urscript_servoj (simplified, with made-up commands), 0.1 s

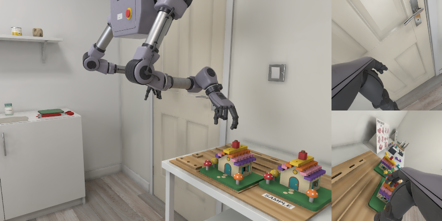R joints -34 -3 119 -40 -85 93, 192 -366 984, 0 0 -100, 0 -100 0, 80, tips 15 -1 124, 25 94 125, 5 94 125, -11 40 66, -27 38 59. L joints -32 33 119 15 -48 21, 329 387 997, 0 1 -100, -100 0 0, 96, tips 15 12 123, 26 -105 124, 5 -106 125, -16 -106 122, -40 -102 103. Torso joints 680. Base. Camera -639 -1058 1237, 59 79 -18, 80 -60 1
right: servoj([-0.6009, -0.0528, 2.0687, -0.6978, -1.4754, 1.6178])
right: rq_move(43)
right: set_thumb([0.015, -0.001, 0.124])
right: set_index([0.025, 0.094, 0.125])
right: set_middle([0.005, 0.094, 0.125])
right: set_ring([-0.011, 0.040, 0.066])
right: set_little([-0.027, 0.038, 0.059])
left: servoj([-0.5652, 0.5722, 2.0813, 0.2538, -0.8379, 0.3651])
left: rq_move(0)
left: set_thumb([0.015, 0.012, 0.123])
left: set_index([0.026, -0.105, 0.124])
left: set_middle([0.005, -0.106, 0.125])
left: set_ring([-0.016, -0.106, 0.122])
left: set_little([-0.040, -0.102, 0.103])
set_torso([0.680])
set_base([0.000, 0.000, 0.0000])

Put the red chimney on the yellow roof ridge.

halt
